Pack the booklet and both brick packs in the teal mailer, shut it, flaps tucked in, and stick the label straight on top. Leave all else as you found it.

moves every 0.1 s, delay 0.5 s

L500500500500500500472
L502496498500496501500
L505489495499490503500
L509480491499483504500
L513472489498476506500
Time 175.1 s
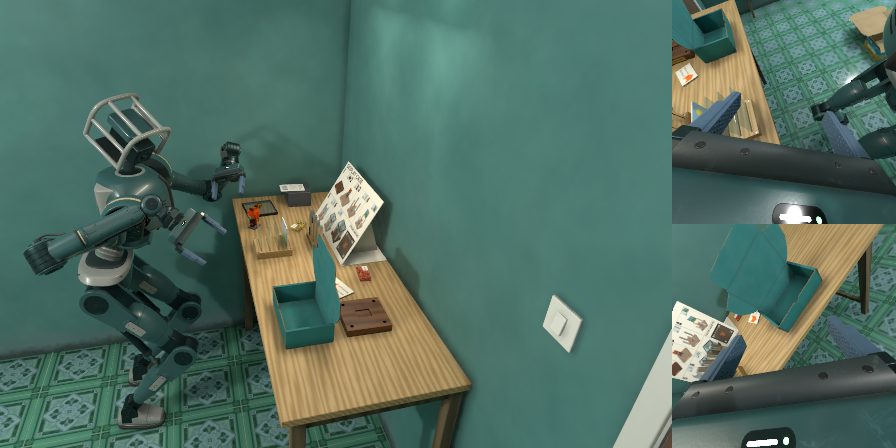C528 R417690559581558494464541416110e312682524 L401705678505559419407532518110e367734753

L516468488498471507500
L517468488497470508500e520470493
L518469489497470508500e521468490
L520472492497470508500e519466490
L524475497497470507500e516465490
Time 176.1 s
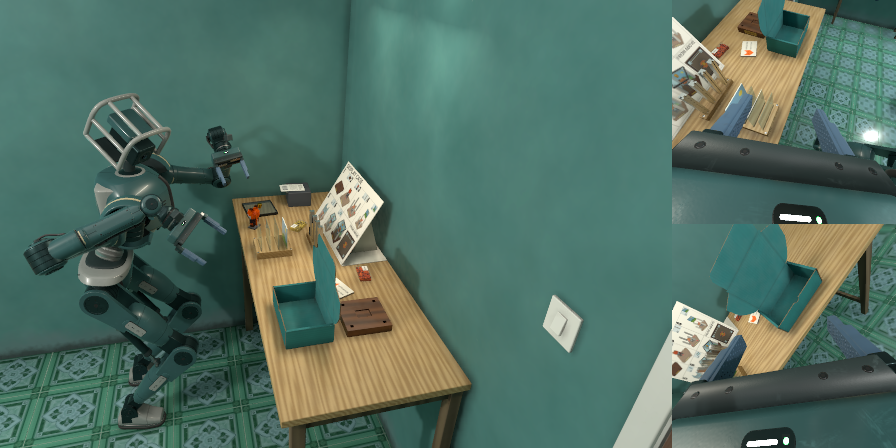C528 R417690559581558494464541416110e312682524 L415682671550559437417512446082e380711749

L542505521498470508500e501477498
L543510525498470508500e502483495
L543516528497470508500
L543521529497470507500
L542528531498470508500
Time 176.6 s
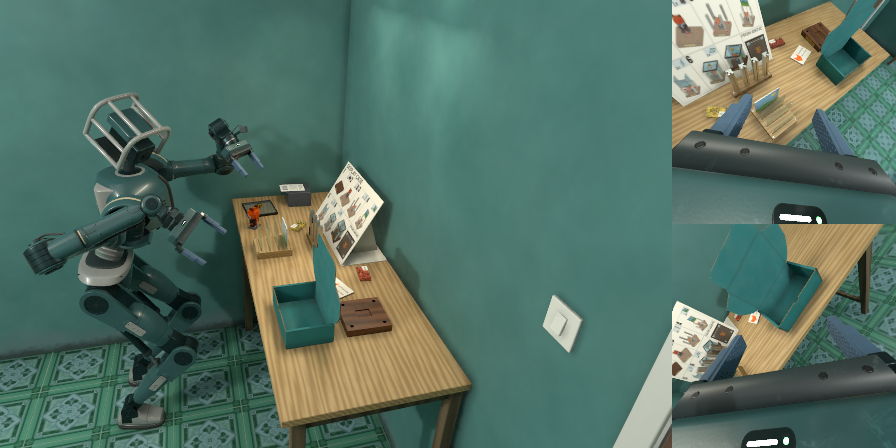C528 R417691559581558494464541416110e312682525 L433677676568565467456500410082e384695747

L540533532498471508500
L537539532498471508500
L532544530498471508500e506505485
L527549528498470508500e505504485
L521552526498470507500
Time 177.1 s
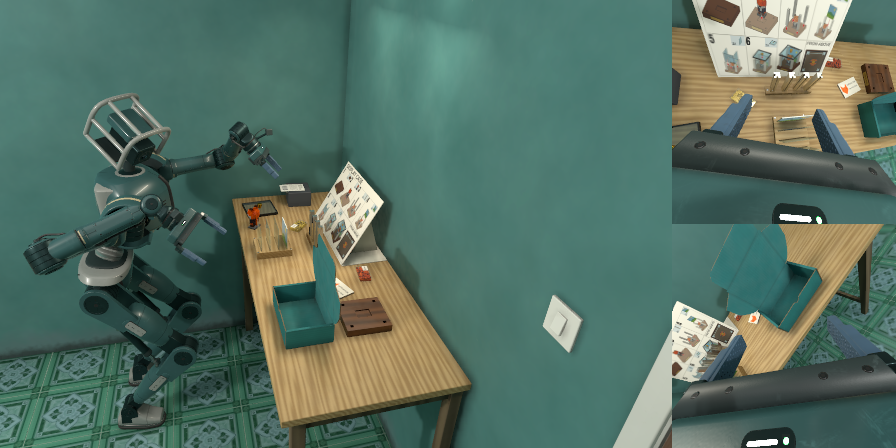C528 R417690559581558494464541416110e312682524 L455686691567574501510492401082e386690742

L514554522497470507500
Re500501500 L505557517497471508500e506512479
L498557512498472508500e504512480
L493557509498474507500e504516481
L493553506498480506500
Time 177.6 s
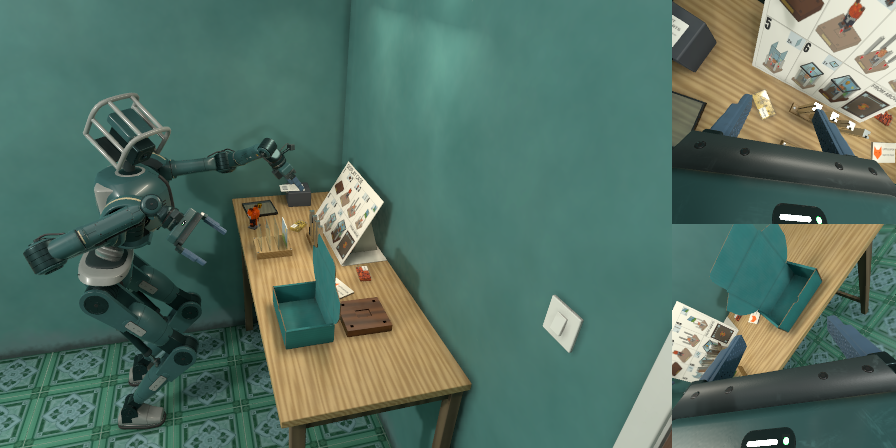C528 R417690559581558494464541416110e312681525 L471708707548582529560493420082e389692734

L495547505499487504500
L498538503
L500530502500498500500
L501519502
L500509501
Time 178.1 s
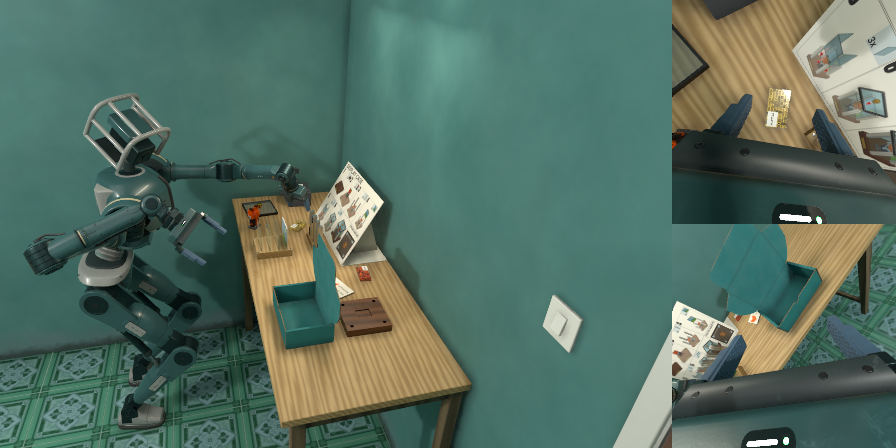C528 R417690559581558494464541416110e312682525 L470736714521589541590499457082e392700724

L500502500
hold
hold
L501500500500502500500
L502500500500504500500
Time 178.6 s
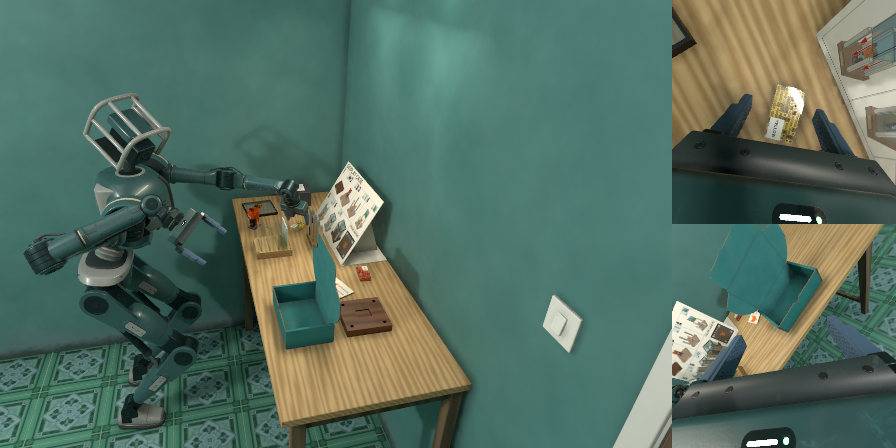C528 R417691559581558494464541416110e312682525 L470750715517589542593500462082e392706723

L502501500500506500500
L502501499500506500500
L502501499500506500500
L503501499500506500500
L503501500499506500500
L502501500499506500500
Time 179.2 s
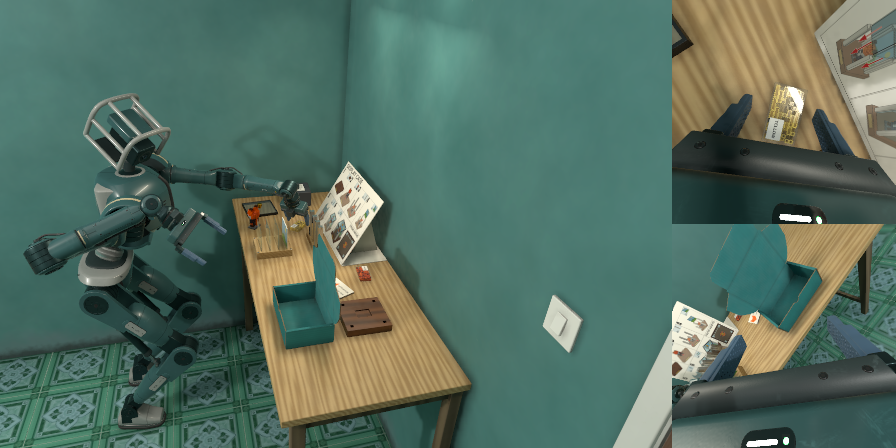C528 R417690559581558494464541416110e312682525 L471750715519589542591500459082e391706724

L502502500500505500500
L501504499
L500504499
L500505500
L500505500
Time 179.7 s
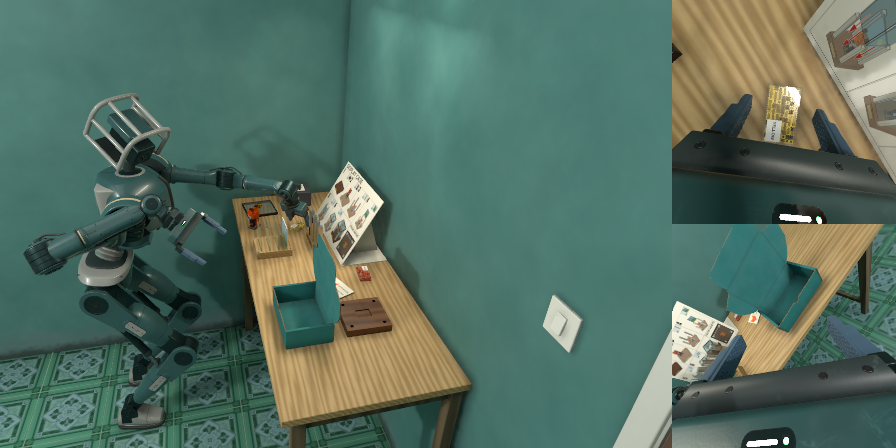C528 R417691559581558494464541416110e312682525 L472750715523589539586500449082e391707726

L500506500
L500505500
L500505500
L500505500
L500505500
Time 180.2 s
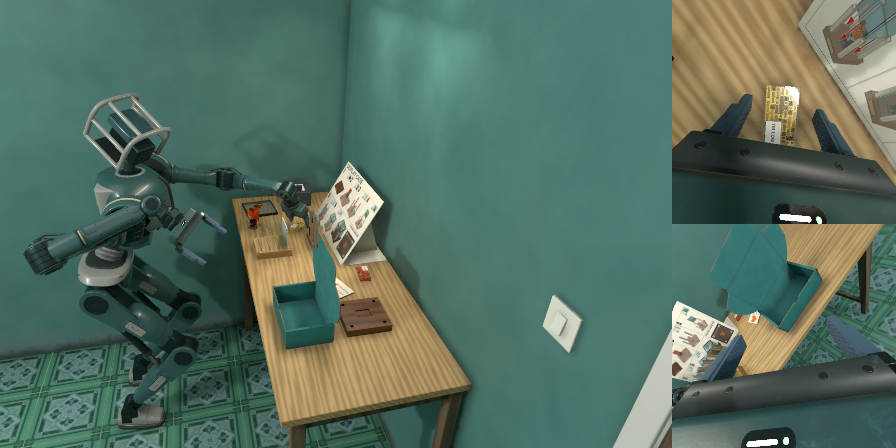C528 R417690559581558494464541416110e312682525 L472752715524589538584500446082e391708726

L500500500
hold
hold
hold
hold
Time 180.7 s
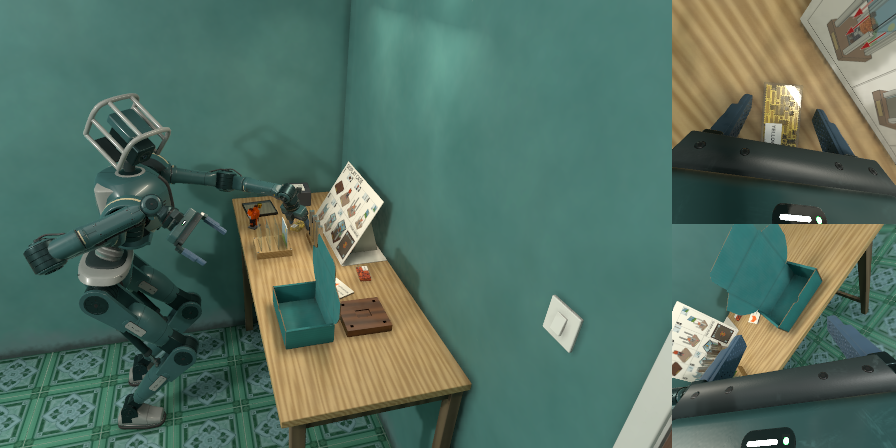C528 R417690559581558494464541416110e312682525 L472755715524589538584500446082e390709726

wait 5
L500500500500500500460
L500500500500500500460
L500500500500500500460
L500500500500500500460
L500500500500500500460
L500500500500500500460
L500500500500500500490
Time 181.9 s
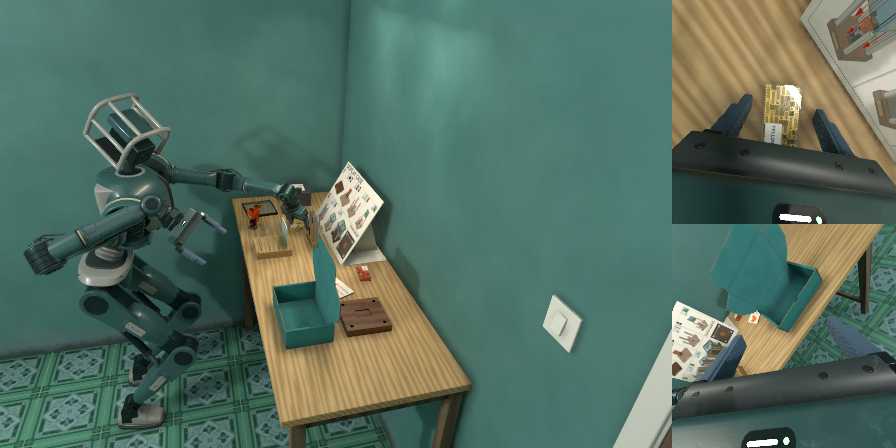C528 R417690559581558494464541416110e312682525 L472755715524589538584500446077e390709726

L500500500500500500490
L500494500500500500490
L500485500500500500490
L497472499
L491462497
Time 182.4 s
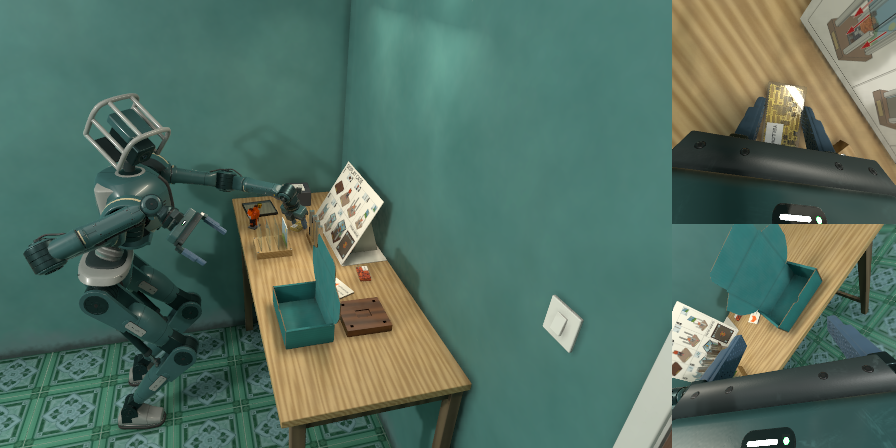C528 R417690559581558494464541416110e312682525 L472755715524589538584500446048e390709726

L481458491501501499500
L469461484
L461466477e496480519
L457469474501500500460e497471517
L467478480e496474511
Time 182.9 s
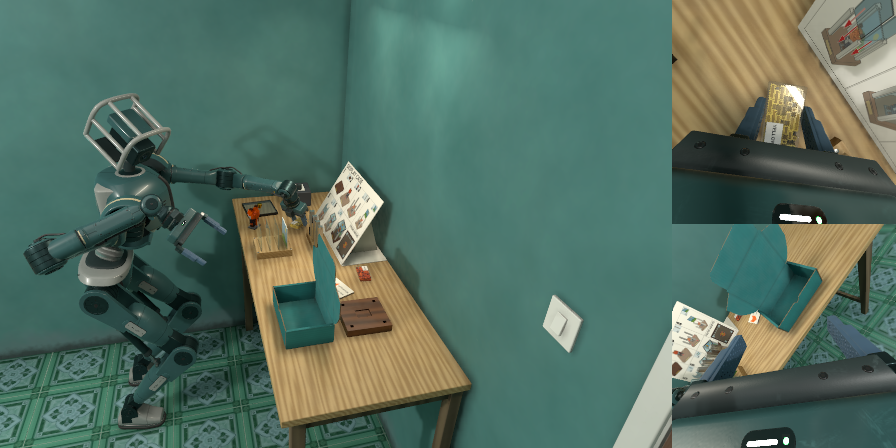C528 R417691559581558494464541416110e312682525 L471747714524589538584500446048e391705728

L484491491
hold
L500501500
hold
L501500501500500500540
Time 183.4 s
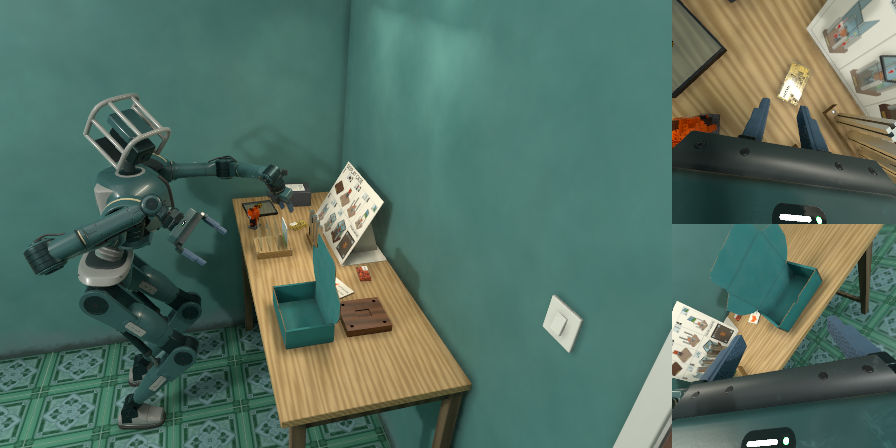C528 R417690559581558494464541416110e312682525 L454728704527588540583499445031e388694737

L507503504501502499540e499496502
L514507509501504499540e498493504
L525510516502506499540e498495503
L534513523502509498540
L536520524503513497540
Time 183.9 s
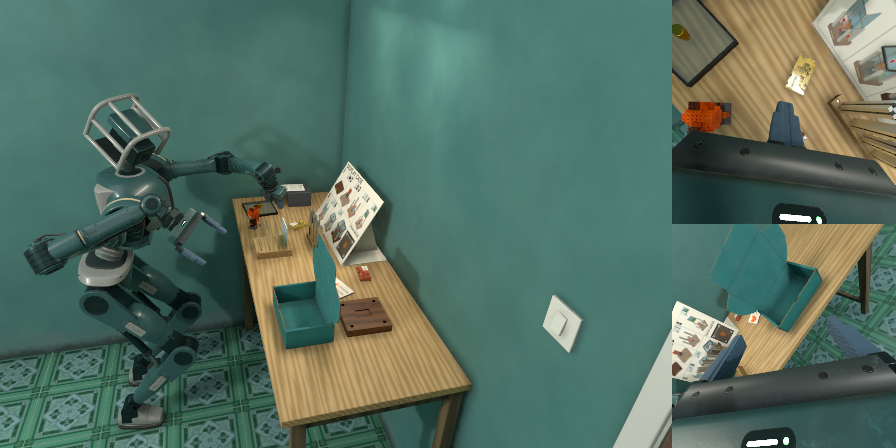C528 R417690559581558494464541416110e312682525 L452727703526588540584500445000e388694737

L533527522504514496540
L522531514503510497537
L511533507
L504529503
L503523502500501499500
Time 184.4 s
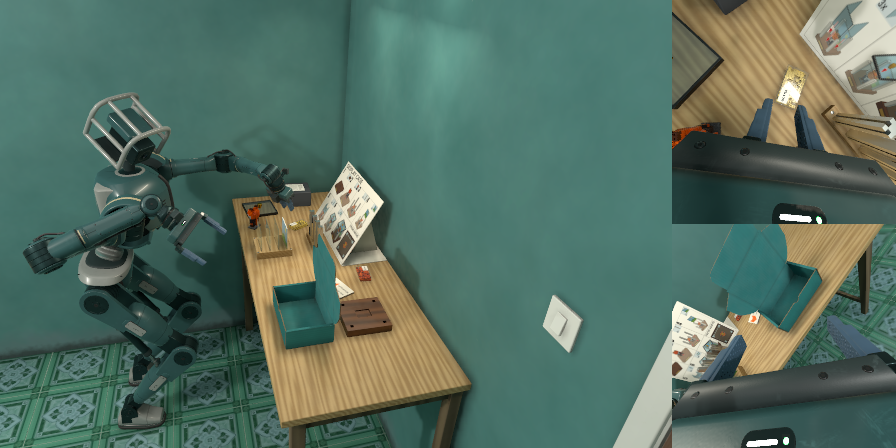C528 R417691559581558494464541416110e311681525 L463732711532586539577500437040e388693738

L501513501
hold
hold
hold
L500501500
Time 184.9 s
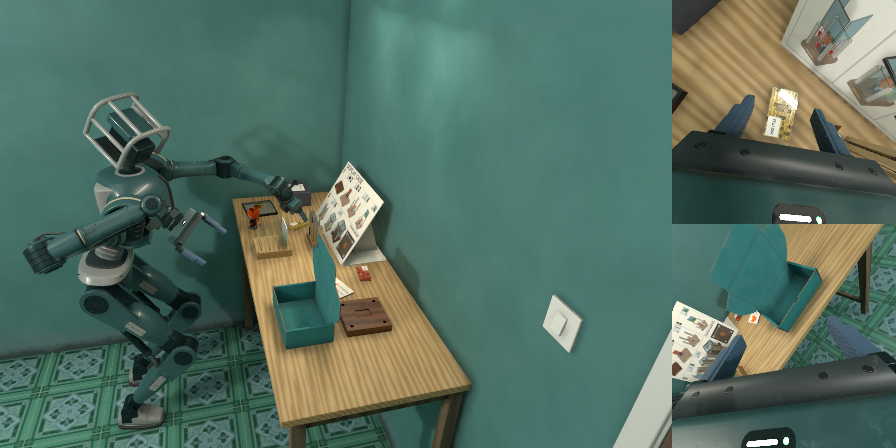C528 R417690559581558494464541416110e311681525 L471747716539584538569500428082e387700739

L500502500
L500504500500502500500
L500506499
L500506500500502500500
L500506499500502500500
L500505500500503500500
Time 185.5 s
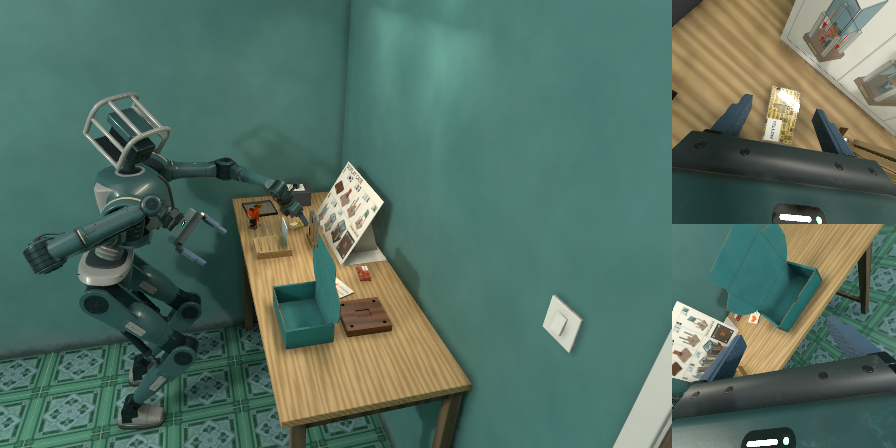C528 R417690559581558494464541416110e311681525 L472749717540584538569500427082e387701739

L500506500500503500500
L500506500500503500500
L500506499
L500505499500502500500
L500505499500502500500
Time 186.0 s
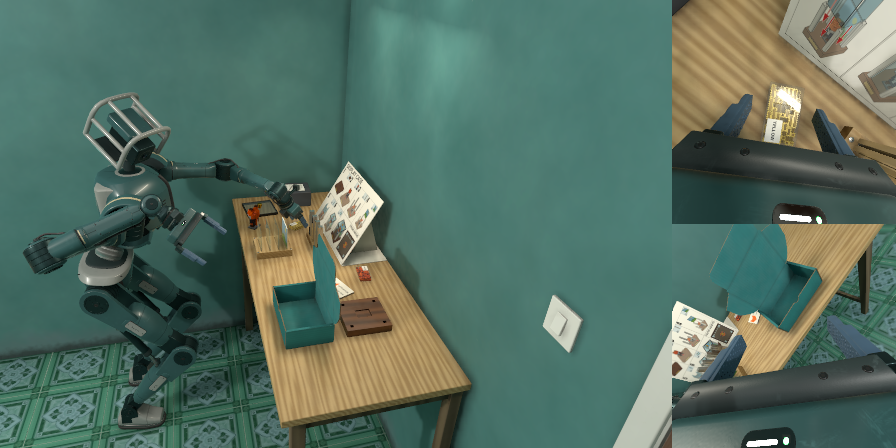C528 R417690559581558494464541416110e311681525 L471752716541584536566500425082e387703740

L500506500500502500500
L500500500500500500500
L500500500500500501500
L500500500
hold
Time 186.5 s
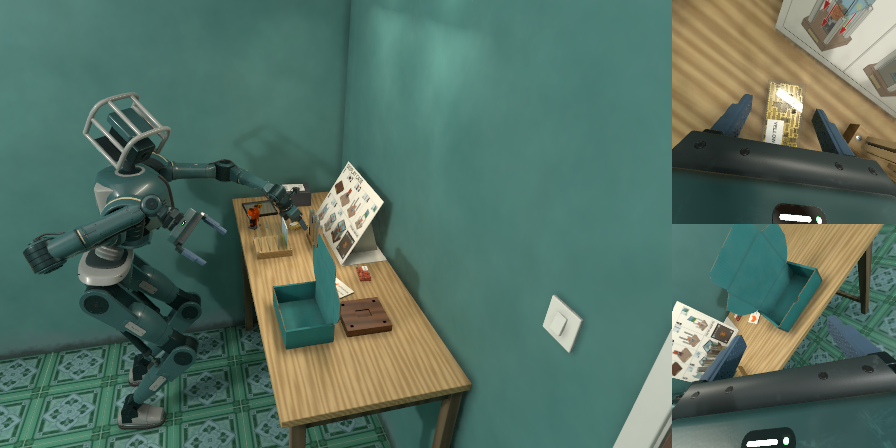C528 R417690559581558494464541416110e311681525 L472755716543584534563500422081e386704741

hold
hold
L500500500500501500500
hold
hold
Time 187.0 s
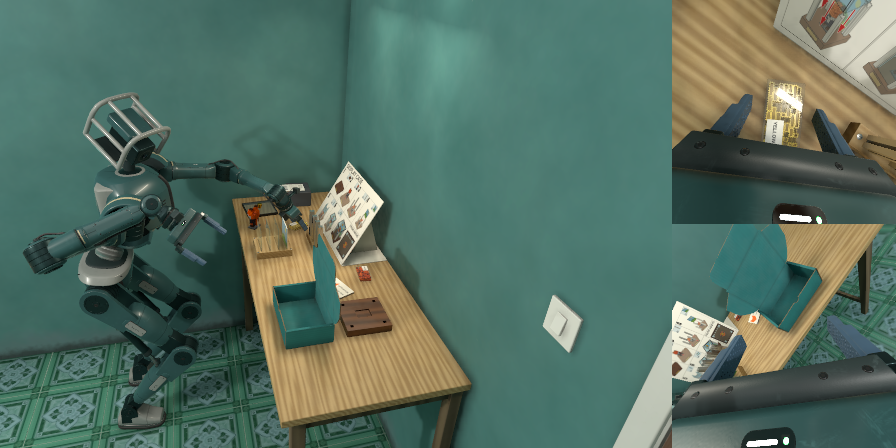C528 R417690559581558494464541416110e311681525 L472755716543584534562500422082e386704741

hold
L500500500500500501460
L500500500500500500460
L500500500500500500460
L500500500500500500460
L500500500500500500460
L500500500500500500460
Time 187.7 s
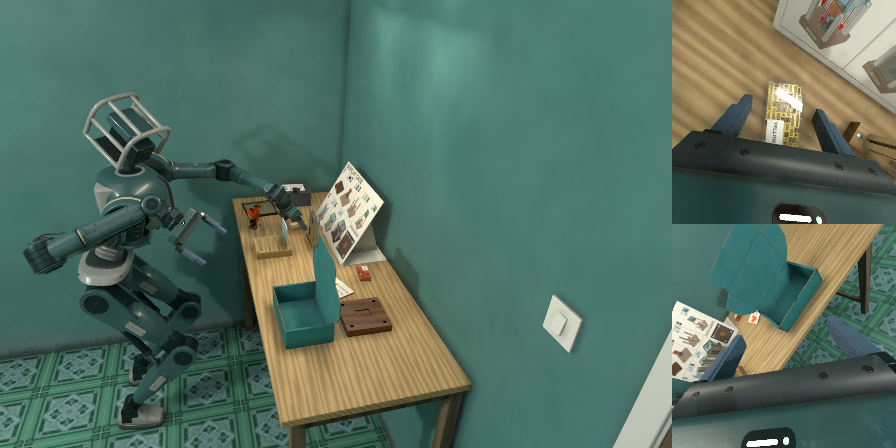C528 R417690559581558494464541416110e311681525 L472755716543584533561500421077e386704741

L500500500500500500490
L500500500500500500490
L500494500500500500490
L500485500
L497472498
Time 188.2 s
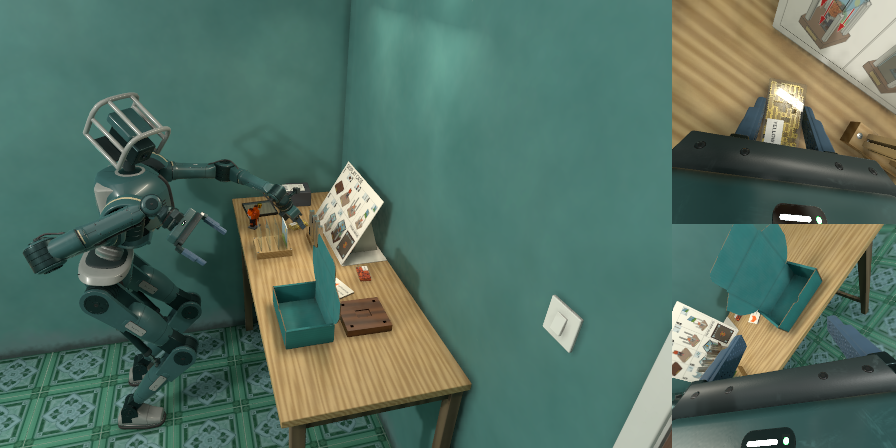C528 R417690559581558494464541416110e311681525 L472755716543584533561500421047e386704741

L492462494500499500500
L484456487500497500500
L475456480500495501500
L467460475500494501500
L460465473499494502500
L456470474499494502500e499479499
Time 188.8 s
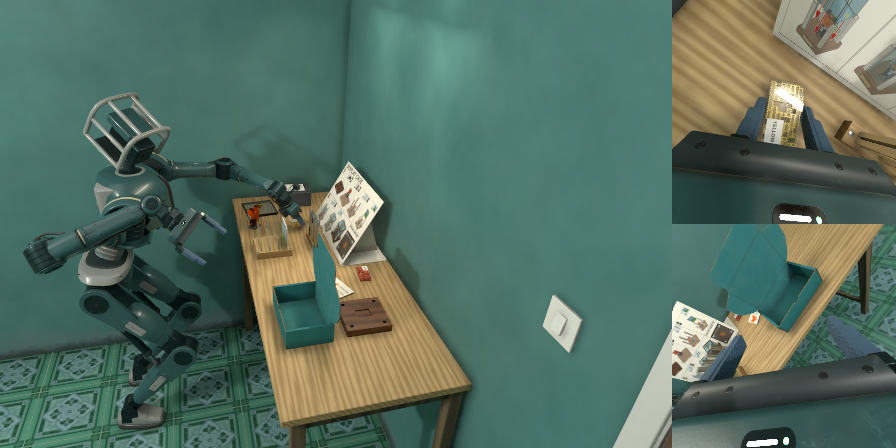C528 R417691559581558494464541416110e311681525 L471747716543584534561500421047e386699742

L453474474499493501500e498470498
L450478473499493501500e496462496
L449482473499493502500e494458493
L448484473499493502500e493457488
L448485471499493502500e492456483
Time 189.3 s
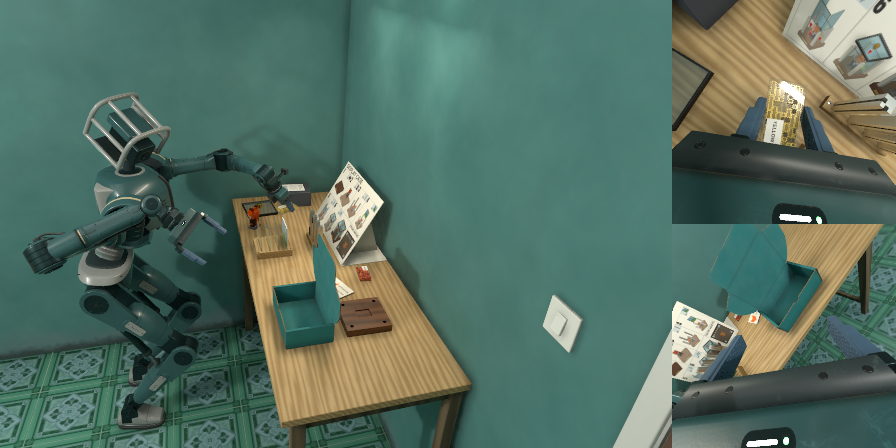C528 R417691559581558494464541416110e311681525 L455726704539585536568500427047e386689742

L449486470499493502500e490455478
L452487470499493502500e487453473
L459489474499494502500e485458474
L470492480499495501500e486468478
L482496487e490481486
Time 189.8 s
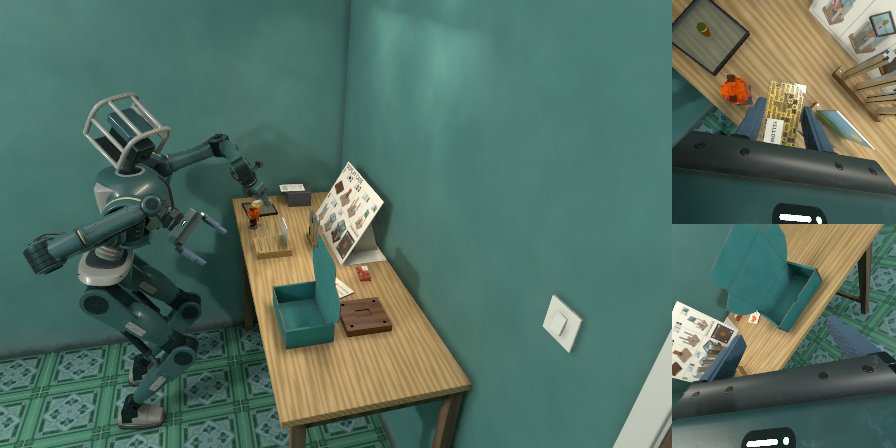C528 R417690559581558494464541416110e312681525 L430716690534586539576499436047e383668738

hold
hold
L500500500
hold
hold
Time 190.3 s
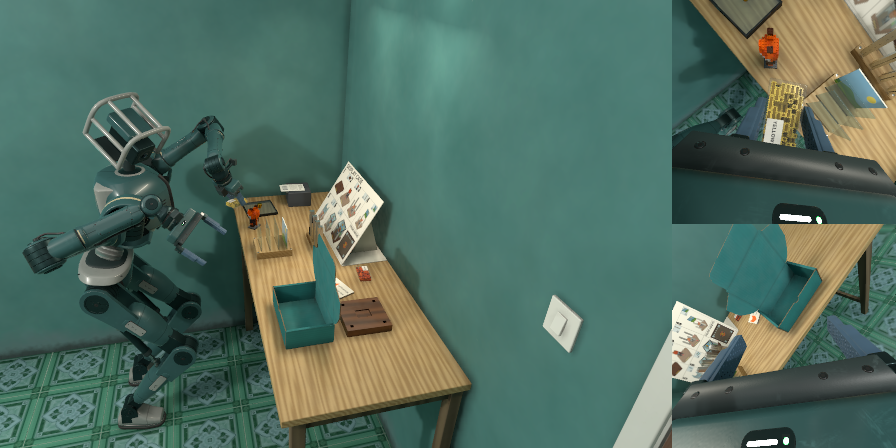C528 R417691559581558494464541416110e311681525 L410711677528586542583500444047e377650726

B501498499
B503494498
B505491497
B506488496
B507486495
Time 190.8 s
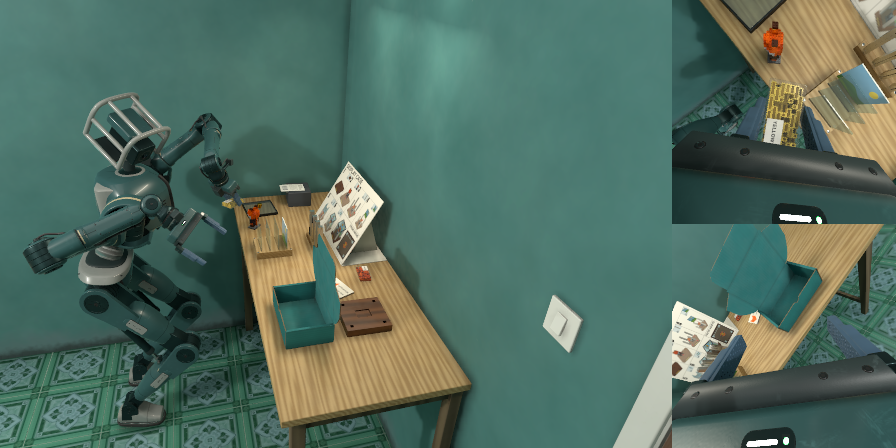C528 R417690559581558494464541416110e311681525 L409711676528587541583500444047e376649726

B509483494
B510481493
B512478493
B513475492
B514473491
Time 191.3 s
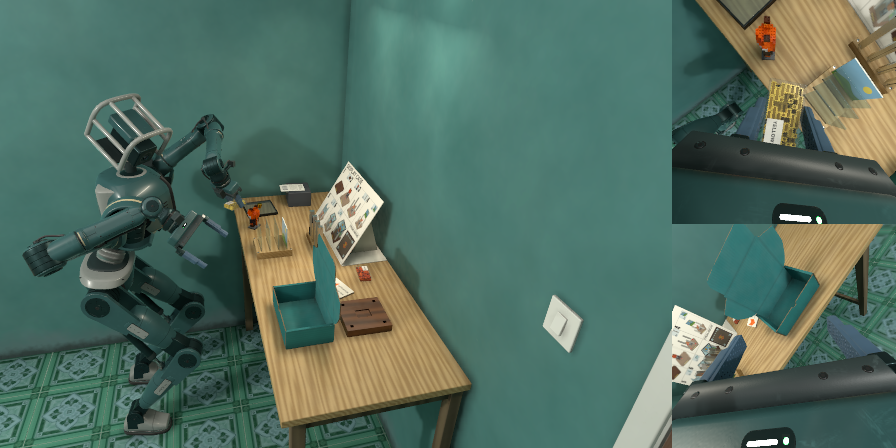C528 R419690553581558493463541416110e313681520 L413711671528587541582500443047e381649721

B515471490
B516469489
B517467488
B518465488
B518463488
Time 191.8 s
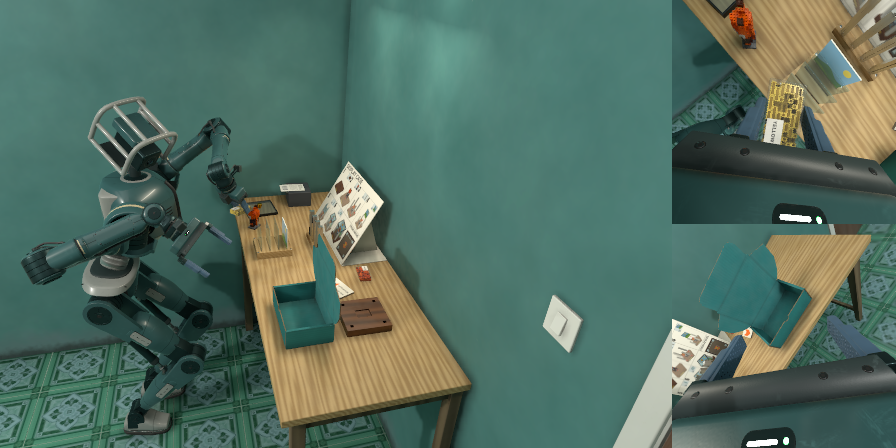C528 R425691540581558491461541418110e318681510 L422711658529587540581500441047e391649709

B519462487
B520461486
B521460486
B521459486
B521458486
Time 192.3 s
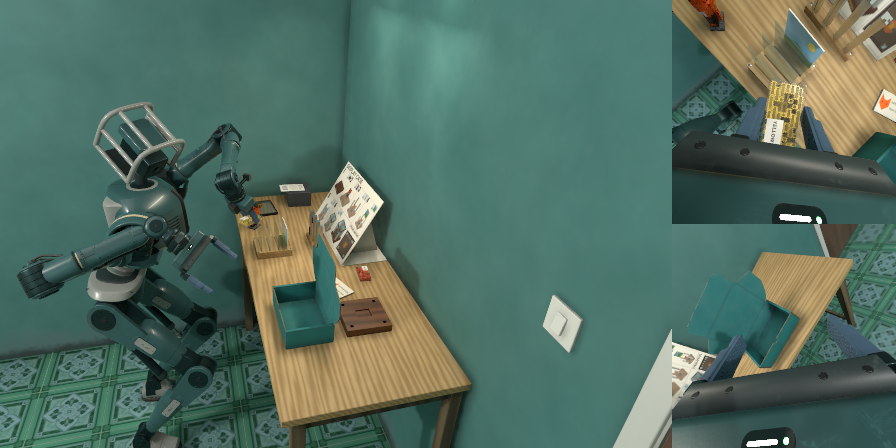C528 R432690520580558487458541419110e324681494 L434711638531587539578500437047e405649690

B521458486
B521458486
B521458485
B521458485
B521459486
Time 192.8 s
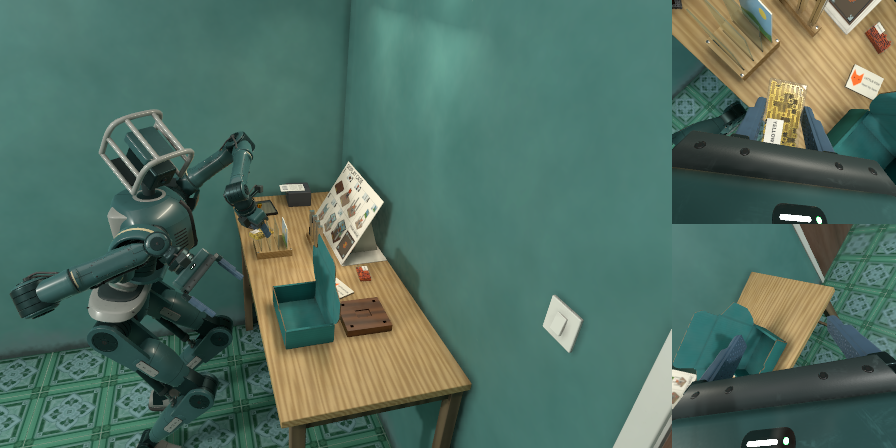C528 R439690495579558483453541422110e331681475 L447711613533587537575500434047e422649667

B521460486
B521461486
B520461487
B519462488
B518464488
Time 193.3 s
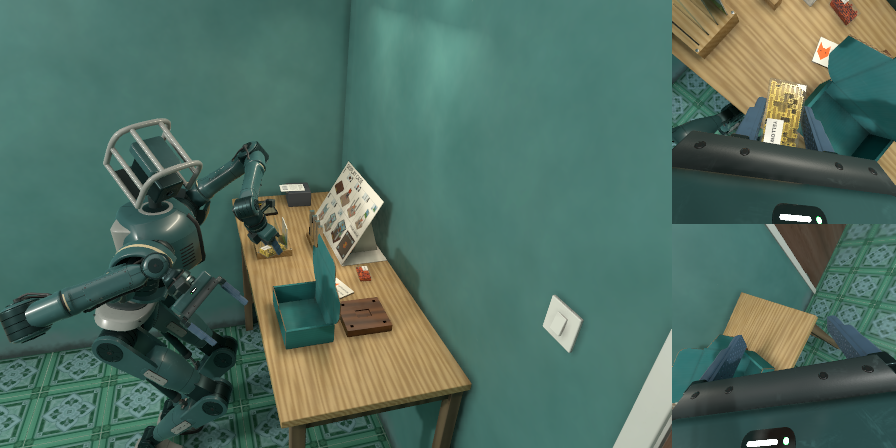C528 R446691470578558479449541424110e336681455 L460711587535587536571500430047e437649642

B517466488
B516468489
B516470489
B515472490
B514474491
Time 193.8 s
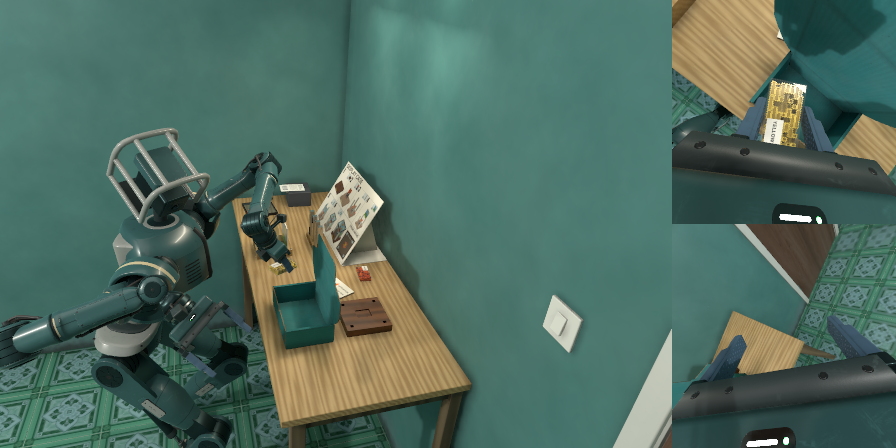C528 R451691446577558476446541427110e341681437 L471711562537587534568500426047e450649618

B512477492
B511479493
B509482494
B508484495
B506487495
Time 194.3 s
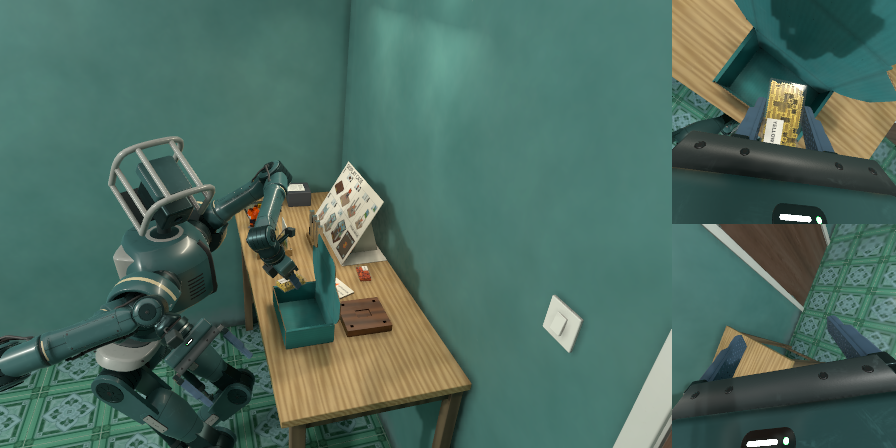C528 R454691427576558473443541429110e343681422 L478711543538587533565500424047e460649599

B505490496
B504493498
B502496499
hold
hold
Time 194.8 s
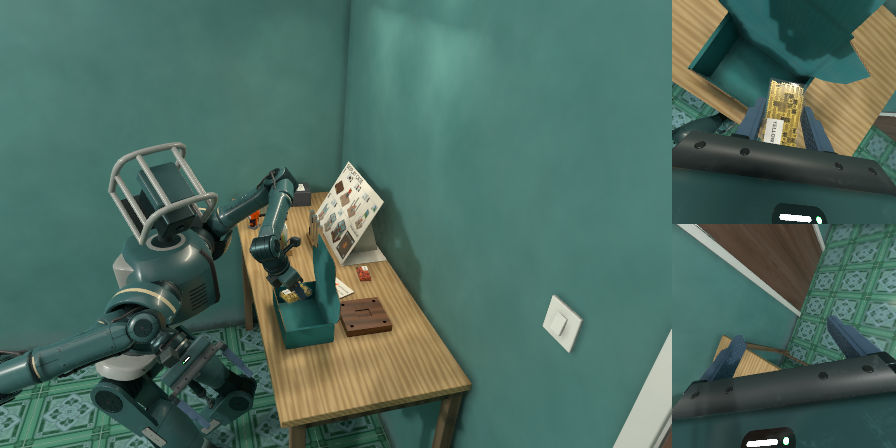C528 R455691416576558471442541430110e345681414 L482711531538587532563500423047e465649588

hold
hold
hold
L502507508500503500500
L504515518500507500500
